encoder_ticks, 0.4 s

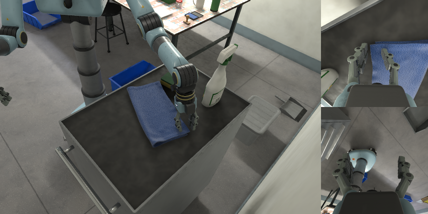R joints 30 0 86 0 -115 0, 516 -241 950, 0 0 -100, 0 -100 0, 104. L joints 57 27 35 10 -83 -1, 622 557 985, 15 15 -98, 36 -93 -8, 36. Torso joints 554. Camera 1144 424 1665, -67 4 -74, -2 100 7
2386,2048,3028,2048,736,2048,104,2697,2356,2450,2163,1100,2035,36,554

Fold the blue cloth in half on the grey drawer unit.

2386,2048,3029,2048,736,2048,104,2696,2355,2441,2163,1110,2035,36,554
